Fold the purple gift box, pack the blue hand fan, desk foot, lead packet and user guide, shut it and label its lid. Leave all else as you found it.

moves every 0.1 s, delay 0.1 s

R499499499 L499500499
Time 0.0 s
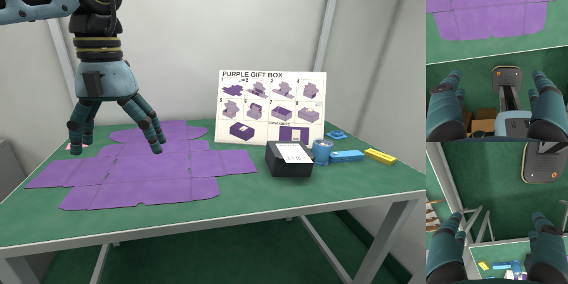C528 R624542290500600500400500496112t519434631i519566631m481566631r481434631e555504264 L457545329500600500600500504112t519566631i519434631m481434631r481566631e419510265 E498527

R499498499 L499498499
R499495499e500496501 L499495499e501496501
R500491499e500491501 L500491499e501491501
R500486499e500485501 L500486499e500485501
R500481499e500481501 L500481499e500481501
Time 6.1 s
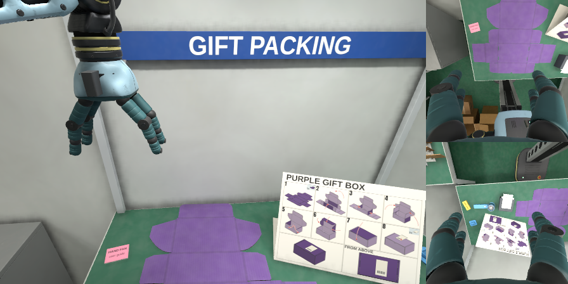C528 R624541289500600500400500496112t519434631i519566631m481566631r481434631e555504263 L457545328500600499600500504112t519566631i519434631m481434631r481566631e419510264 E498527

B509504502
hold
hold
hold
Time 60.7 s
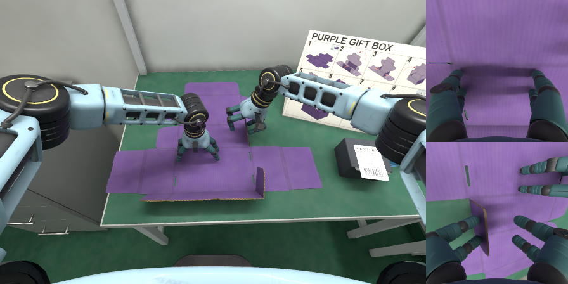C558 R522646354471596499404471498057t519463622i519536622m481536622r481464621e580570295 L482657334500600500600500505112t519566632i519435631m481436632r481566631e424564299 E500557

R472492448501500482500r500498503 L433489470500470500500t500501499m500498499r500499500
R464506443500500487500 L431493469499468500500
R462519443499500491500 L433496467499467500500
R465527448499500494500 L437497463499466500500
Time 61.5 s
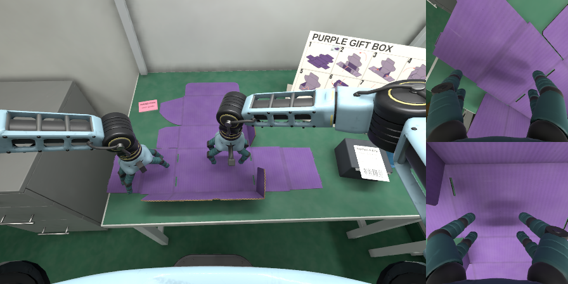C558 R509652327500600500400500498070t519457629i519543629m481543629r481457629e573567298 L443652311501600501572499569112t519566631i519435632m481434631r481565631e387557277 E500557

R500519498 L476505430498472502500e470514444
R501513499 L480507429497482502500
R501507499 L490510429496497502500
L503512434496508502500
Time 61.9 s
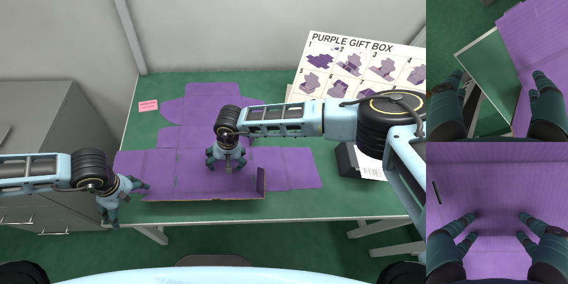C558 R508660327500600500400500498070t519457629i519543629m481542629r481457629e571571298 L434654288499600499545501589112t519566631i519435632m481434631r481567631e376561259 E500557

L527511455498505501500
L548508479500494500500
Ri500501501m500502501 L559505498502485499500
L555503507502484499500
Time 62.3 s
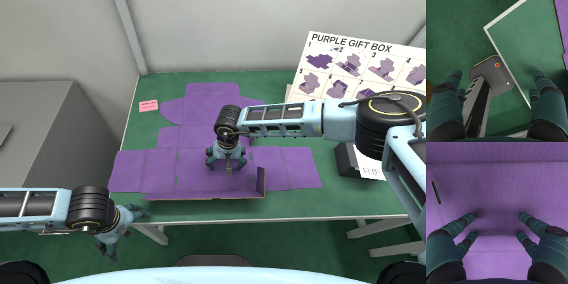C558 R508660327500600500400500498070t519457629i519543629m481542629r481456629e571571299 L440658272498600497547504588112t519566631i519435632m481434631r481566631e377565260 E500557

Rr500501501 L528502517502495498500
Rt500500501 L498500527501510499500
L477499536500523499500
R501507499 L472499540500531500500
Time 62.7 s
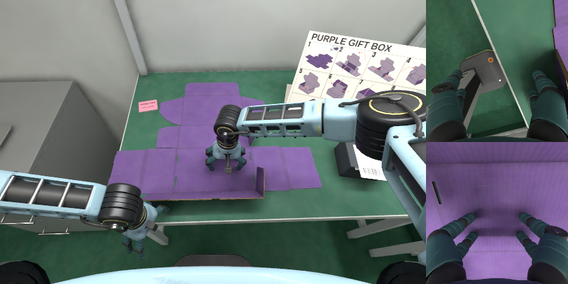C558 R507660327500600500400500498070t519457629i519543629m481543629r481457629e570571299 L451659276499600499540502592112t519566631i519435632m481434631r481567631e383571271 E500557

Rm500502500 L477499543500534500500
Rr500501500 L484498545501535500500
Rm500503500 L491496547501535500500
L498494548500536500500
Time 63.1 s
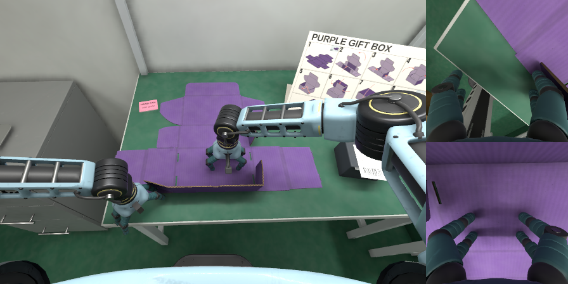C558 R508660327500600500400500498070t519457630i519543629m481542629r481457630e570571299 L443659290499600499571502571112t518566631i519435632m481434631r481567631e382565270 E500557

L505492548500536500500t500501500
L512490547500536500500
Rm500503500 L520487543501536500500e523490529
L526485538501536500500e527491530
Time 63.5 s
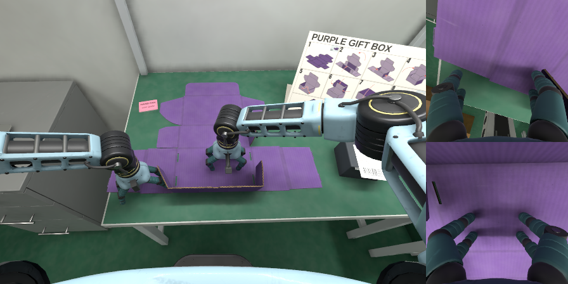C558 R508660327500600500400500498070t519457630i519543629m481542629r481457629e570571299 L444656306499600499593502536112t518565632i519435632m481434631r481567631e386563276 E500557

Rm500504500 L531487531501535500500
Rr500502500 L535491523501534500500
L537496515501532500500r500504498
L537500508501531500500r500505498
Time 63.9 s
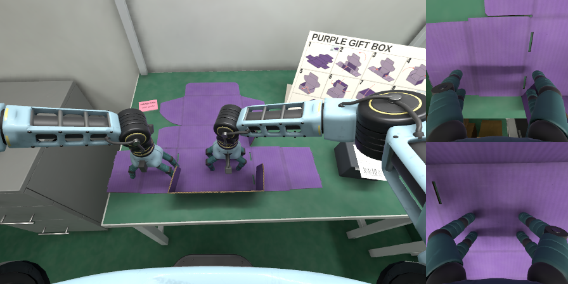C558 R508660327500600500400500498070t519457630i519543629m481543629r481457629e570571299 L453652317498600500600502496112t518566631i519435632m481434631r481563632e395560286 E500557

Ri500501501 L534503502500528500500r500506498
L530505498500525500500r500506498
L524506495500520500500
L519506494501516500500r500504498
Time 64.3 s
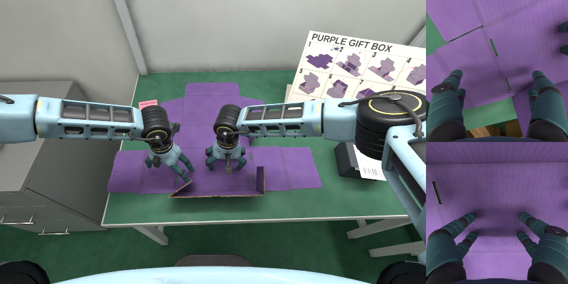C558 R508660327500600500400500498070t519457630i519543629m481544629r481457629e570571299 L464653319498600500593502462112t518566631i519435632m481434631r481566631e404562292 E500557

L512505495500510499500
Rt500499500m500501501
Rm500500501
L500500499500500500500
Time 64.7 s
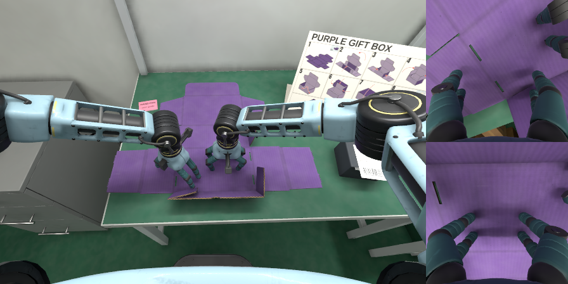C558 R508660327500600500400500498070t519457629i519543629m481545629r481457629e570571299 L469655318499600501586502449112t518566631i519435632m481434631r481568630e407563294 E500557

Rm500499500 Lr500501500
Rr500502500
Ri500502500 Lr500500501
Rm500499500 L494498502500494500500t500488500i500511500m500512500r500486501
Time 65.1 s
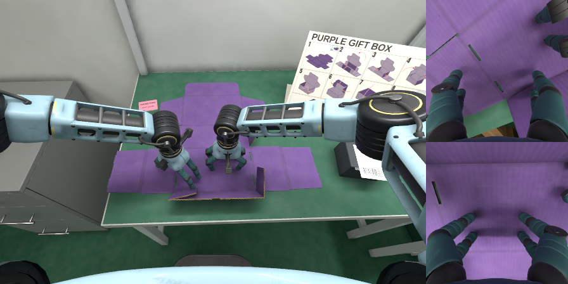C558 R508660327500600500400500498070t519457629i519543630m481545630r481457629e570571299 L469655317499600501586502449112t518566631i519435632m481434631r481568630e407563294 E500557

Rm500498500 L483494505500485500500
L470492506500474500500t500489500i500510500m500511500
L460492503500467500500t500490499i500509499m500511499r500490499
Rm500497500 L457497496500463500500t500489498i500509499m500511498r500490499
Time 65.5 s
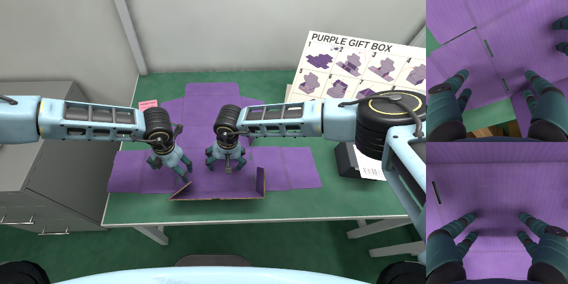C558 R507660327500600500400500498070t519457629i519543629m481545629r481457629e570571299 L463653319499600501594501466091t518553632i519446632m481446631r481554632e403562292 E500557

L458501488500463500500t500489494i500510498m500511494r500489497
Rm500497500 L461499488500465500500t500485485i500511490m500514486r500489489e471494476
L463488498500470499500t500485483i500514485m500516483r500484484
Rm500496500r500503500 L471481517500477498500t500488486i500515483m500513485r500485484
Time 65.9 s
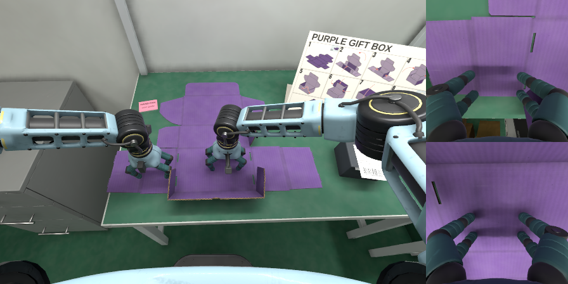C558 R508660327500600500400500498070t519457629i519543629m481544629r481456629e570571299 L449652316499600501600501508061t518536621i519459627m481462623r481541626e392561284 E500557

L482482537500484496500t500495494i500512487m500505494r500489488
L495491551500493495500t500498498i500505494m500503496r500496495
L505501558501500495500i500499500m500501500r500501500
Ri500503501 L512511558501507495500t500496498i500504499m500506497r500496499
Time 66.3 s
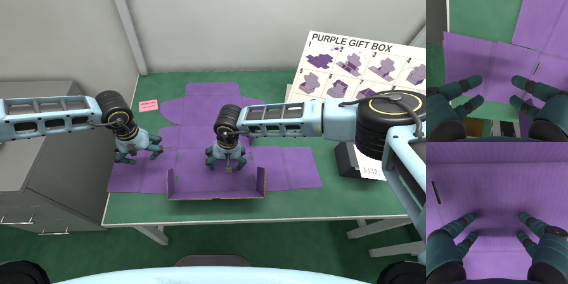C558 R508660327500600500400500498070t519457629i519542629m481543629r481457629e571571299 L443647328504600501597496525040t518528612i519472613m481472613r481528613e389558281 E500557

L516518556502513495500t500500499i500502498m500501499r500499498
Rt500501500m500497501 L518526551502517495500t500497499i500507497m500505498r500494497
Rr500502501 L517533545502517496500t500502501i500500499m500499500r500500499
L514532533502513497500t500501501r500501500
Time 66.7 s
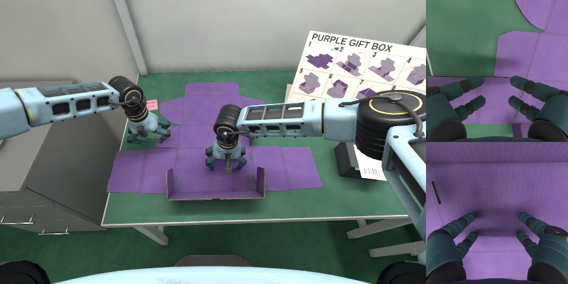C558 R508660327500600500400500498070t519457629i519543629m481543629r481457629e570571299 L447652344509600500599491514035t519526611i519474612m481475611r481526611e400564289 E500557

Ri500503501 L508521518502508498500
Rr500501501 L504510507
Lm500499500
Rt500500501 L501501500
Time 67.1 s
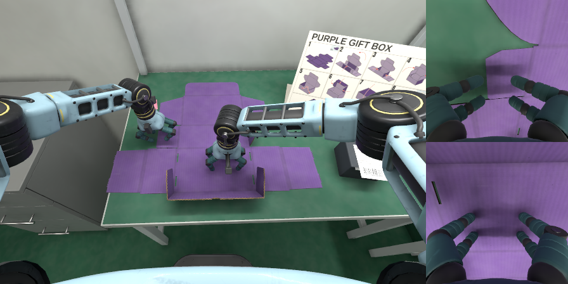C558 R507660327500600500400500498070t519457629i519543629m481543630r481458629e570571299 L450660353512599500599488503037t519527612i519474611m481474611r481527611e410570293 E500557

hold
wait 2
L501500501
Ri500504500m500498500r500501500
Rr500501500 L502500501
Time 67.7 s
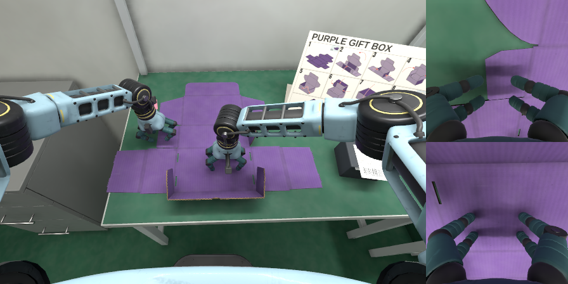C558 R508660327500600500400500498070t519457630i519543630m481543630r481458630e570571299 L450660353512599501599488502037t519527612i519473611m481473611r481527611e410570293 E500557

Rr500501500
Rr500499500 L501500500
Rm500498500
hold
L500501500
L499507500
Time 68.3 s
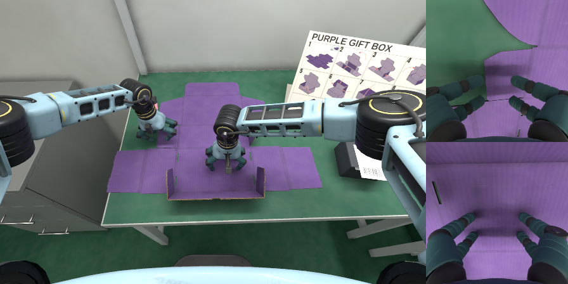C558 R508660327500600500400500498070t519457630i519543629m481543629r481458629e570571299 L450660353512599501599488502037t519527612i519473611m481473611r481527611e410571293 E500557

Rt500501500 L499513500500499500500
L500514499
L503511499
L506505499
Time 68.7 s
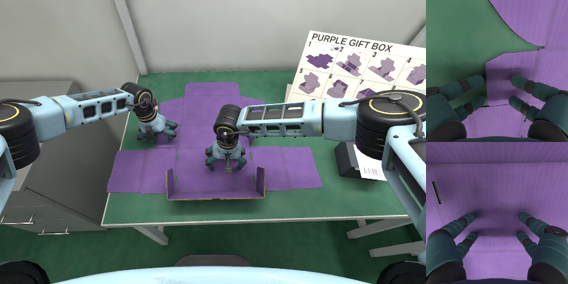C558 R508660327500600500400500498070t519457629i519543629m481543629r481458629e570571299 L450664353512599501599488503037t519527612i519473611m481473611r481527611e411572293 E500557

Ri500504500 L509503500
L511502500
L511501500500500498500m500499501
Rr500498500 L510494499500500490500
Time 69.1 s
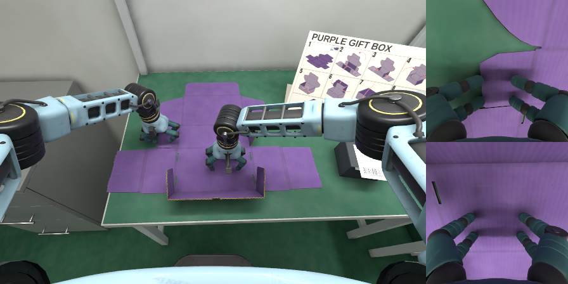C558 R508660327500600500400500498070t519457629i519543629m481543629r481458629e570571299 L452664353512599501599488503037t519527612i519473611m481474611r481527611e413573294 E500557

Rt500501500 L509487499500501482500
Ri500505501m500499500 L509481499500500483500
L510476499
L515473499m500503498
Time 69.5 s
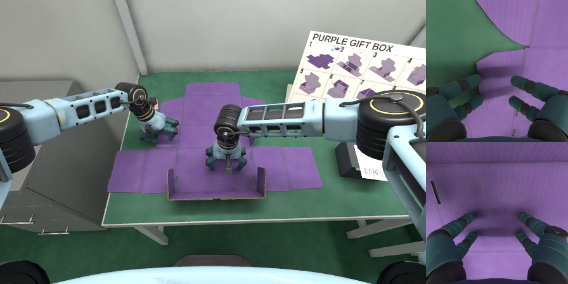C558 R508660327500600500400500498070t519456629i519542629m481542629r481457629e571571298 L454661353525597501597475503040t519527612i519471613m481471613r481527611e409573292 E500557

Ri500506501 L520472500i500503497m500503497
Rm500500501 L526473500i500504496m500504496
Rr500501500 L527476499500501498500i500504496
Rt500503500i500507500m500501500 L512486499500501496500m500504497
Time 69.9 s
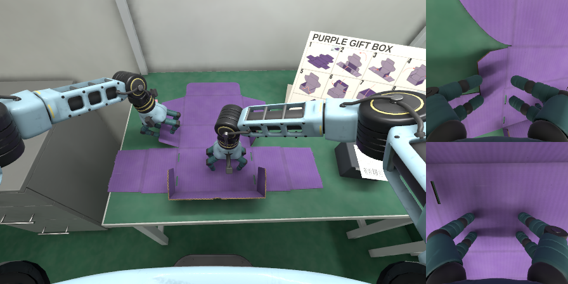C558 R508660327500600500400500498070t519456629i519542629m481542629r481456629e572571299 L458650354528596501596472503038t519527612i519473612m481472612r481527611e407569292 E500557

Rm500501500 L492499499500500495500i500502498m500502498
Ri500506500m500501500 L475519499
Rr500499501 L471530499i500499501m500499501
L478528499i500498502m500498502
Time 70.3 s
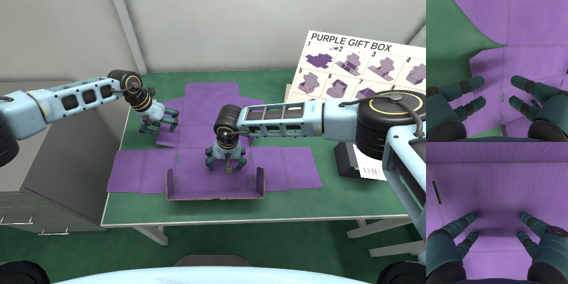C558 R507660327500600500400500498070t519458629i519544629m481544629r481458629e570571299 L455651353532595501595468503035t519527612i519475609m481475609r481527611e404569291 E500557

Rt500500501 L489517499
hold
Ri500504501
Rr500499501
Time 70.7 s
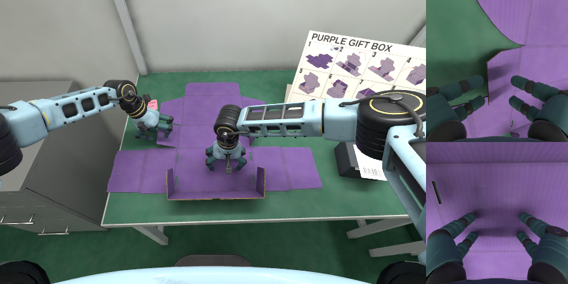C558 R508660327500600500400500498070t519458629i519544629m481543629r481457629e570571299 L451657353532595501595468503037t519527612i519473611m481473611r481527611e404573289 E500557

Rm500500501
Rm500500501r500499501 L501506500
L501517500
Rr500499500 L507522500
L515516500e515507506
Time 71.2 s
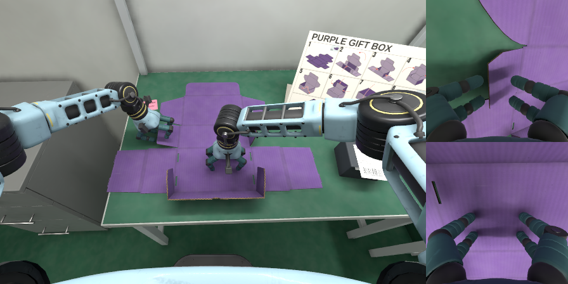C558 R508660327500600500400500498070t519457629i519543630m481543630r481457630e570571299 L451659353532595501595468503037t519527612i519473611m481473611r481527611e405574290 E500557

Rt500500501 L520500500500500502500e512496508
Rt500500501 L517483500500500507500
Rt499500500i500504500 L516472501500500507500
Rt500500499m500501500 L520468500500500504500
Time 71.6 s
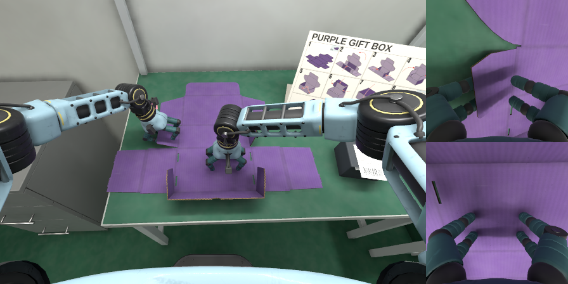C558 R508660327500600500400500498070t519457630i519543630m481543630r481457630e570571299 L457659353529596501596471503037t519527612i519473611m481473611r481527611e409574292 E500557

L527472500500500499500
L534477500500500496500
Rm500501500 L538484501500500494500
Rt500500501r500501500 L540491501500500493500
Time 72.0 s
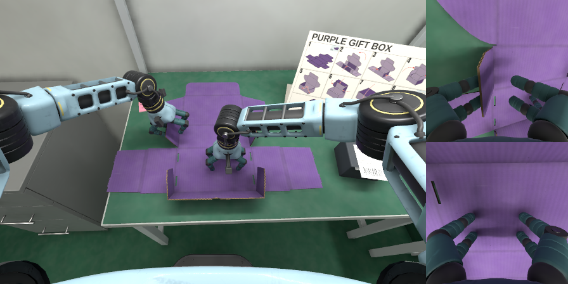C558 R508660327500600500400500498070t519457629i519543629m481543629r481457629e571571299 L466650353529596501596471503038t519527612i519473611m481473611r481527611e410569294 E500557

L539499501500500492500
L538506501500500491500
L534513500501500490500
L529518500501500490500
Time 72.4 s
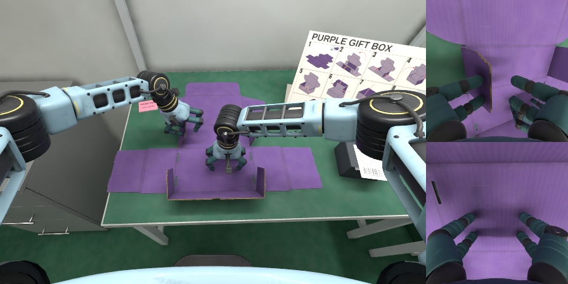C558 R508660327500600500400500498070t519457629i519543629m481543629r481457629e570571299 L479650354537593501593462503037t519527612i519473611m481473611r481527611e415571296 E500557

Rm500501500 L522520500501500491500
L516519500500500493500
L510514500500500495500
L505509500
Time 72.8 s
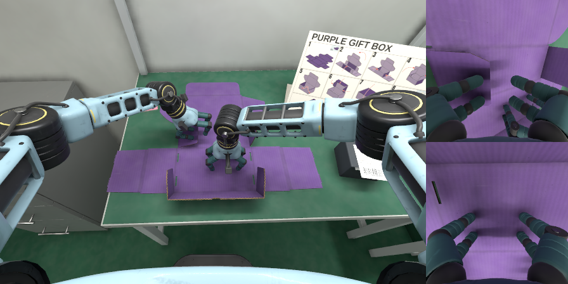C558 R508660327500600500400500498070t519457629i519543629m481543629r481457629e570571299 L486656354546589501589454502037t519527612i519473611m481473611r481527611e421577295 E500557

hold
Ri500503500
hold
hold
Rr500500501 L494491499500500503500t500498498i500503498m500503498r500497498
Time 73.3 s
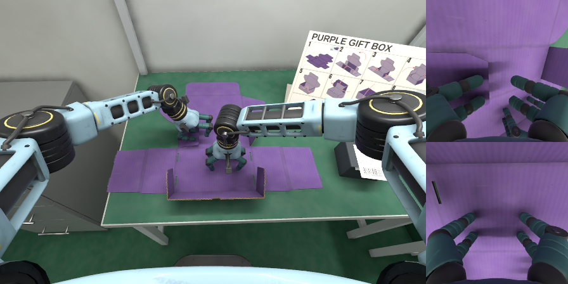C558 R508660327500600500400500498070t519457629i519544629m481543629r481457629e570571299 L487658354548588501588452502037t519527612i519473611m481473611r481527611e422579295 E500557

L487482499500500506500
Rt500499501 L478476499500500509500t500498498i500503498m500503498
L472479500500500511500t500497499i500504499m500504499r500497499
Rm500501501 L473489505500500513500t500496500i500505500m500505500r500496500
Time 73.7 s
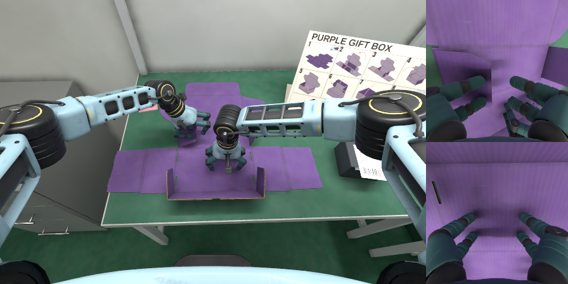C558 R508660327500600500400500498070t519457629i519544629m481543629r481457629e570571299 L484653354543590502590457502033t518525610i519476609m481476609r481524610e419575296 E500557

Rt500499500 L477500510501500514500t500495500i500505500r500495500
Ri500503501r500501500 L481508514501499516500t500495500i500505500m500505500r500495500
Ri500502501 L482510516502499516500t500495500i500505500m500505500r500495500
L482511516502499517500t500495500i500505500m500505500r500495500
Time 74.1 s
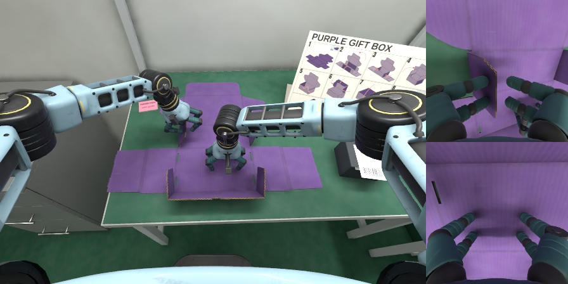C558 R508660327500600500400500498071t519457630i519544629m481543629r481457630e570571299 L475652357529596502596471502022t518519609i519481609m481481609r481520609e419570297 E500557

L482511516502500517500t500495500i500505500m500505500r500495500
Rm500502500r500501500 L482511516502500517500t500495500i500505500m500505500r500495500
L484510515502500516500t500495500i500505500m500505500r500495500
Ri500501500 L489507510502500511500t500495500i500505500m500505500r500495500
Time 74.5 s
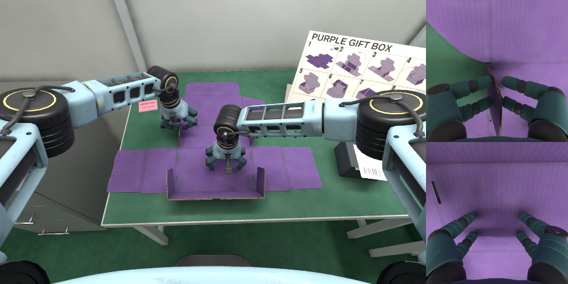C558 R508660327500600500400500498071t519457629i519544629m481543629r481457629e570571299 L468655362510599504599490503010t519513609i519487609m481487609r481514609e427571299 E500557

L494503505t500495500i500505500m500505500r500495500
L498498499t500495500i500505500m500505500r500495500
L500494495t500495500i500505500m500505500r500495500
L501487490503500501500t500499499i500501499m500501499r500498498
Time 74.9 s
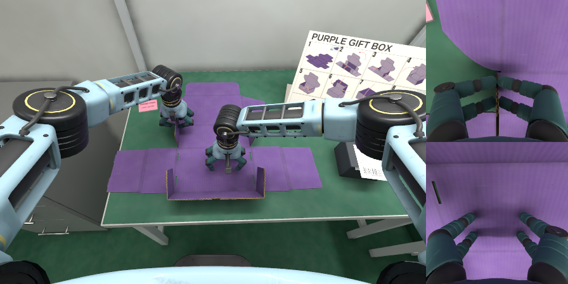C558 R507660327500600500400500498071t519457629i519544629m481543629r481457629e570571299 L465657365501600506600499503000t519507609i519492609m481492609r481509610e432571299 E500557

Rt500499500i500500501 L501480486505500501500t500499497i500503497m500503496r500496496
L501474479508500501500t500498497i500504496m500506494r500494494
L501472474510500500500t500499499i500502498m500505496r500496496e461468495
L501473467514500500500i500502498r500496496
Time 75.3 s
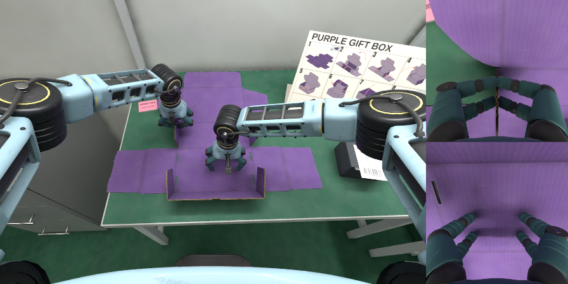C558 R507660326500600500400500498071t519457629i519544629m481543629r481457629e570571298 L465652361499599511600500503000t519506608i519495608m481492609r481508609e423565299 E500557

L501476461517500500500t500499499m500505496r500495496
Rr500502500 L502481456519500500500i500503497m500506495r500494495
L502487453519500500500t500498499i500503498
Ri500499500 L503494453519500500500
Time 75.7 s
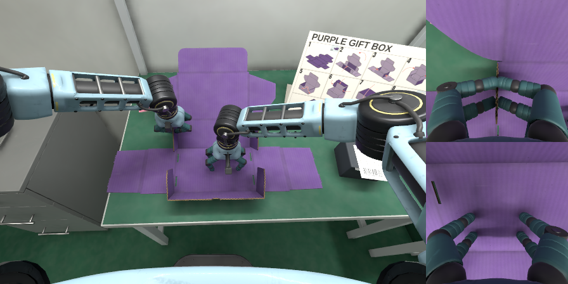C558 R508660326500600500400500498071t519457629i519544629m481543629r481456629e570571298 L465643350498595530600501503000t519506608i519495607m481492609r481508609e410555296 E500557

Rm500503500 L503500455518500500500t500498499
L503506460517500500500
Rm500503501 L502509466514500500500
L502509476510500500500
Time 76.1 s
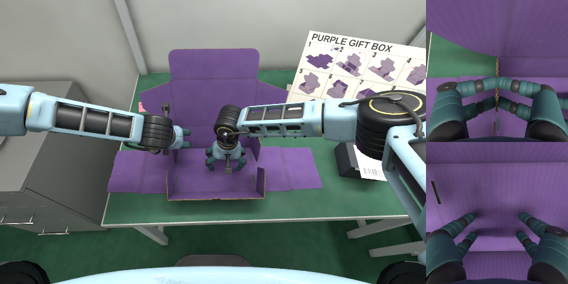C558 R508660327500600500400500498071t519457629i519544629m481543629r481456629e570571298 L466642336498586551600500503000t519505608i519495607m481493609r481507609e403555292 E500557

Ri500499501 L502508484506500500500
Rr500503501
Lm500506494
hold
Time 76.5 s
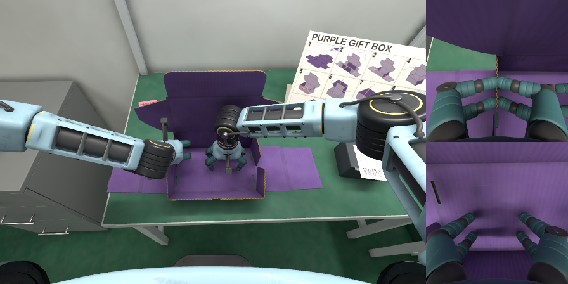C558 R508660327500600500400500498071t519457629i519543629m481542629r481457629e571571299 L466644331499581559600499503000t519505608i519495607m481493609r481507609e403559292 E500557

Rt500500501
Rm500504500 Lr500494494
Ri500498500
R502494497500495500500t500508491i500485484m500487484r500515484 Lt500497498i500506496m500509492r500491492
R503472494500487500500t500515483i500484483m500486483r500515483 Lt500496497i500508494m500511490r500489490
R504448486500478500500t500514484m500487484r500512484
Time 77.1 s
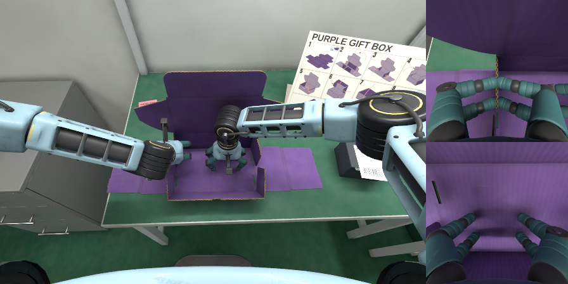C558 R508659326500600500400500495058t519462625i519536624m481537624r481465624e571571298 L466644330499580559600499503000t519505607i519495607m481493608r481507609e403559291 E500557

R506436474500473500500t500500499i500501499m500499499r500499499
R508440460500472500500t500505498i500491496m500490496r500509496 Li500508495
R510451449499473500500t500502498i500498498m500497498r500502498
R510466440499477499500t500508494i500491495m500491495r500509495e521479494
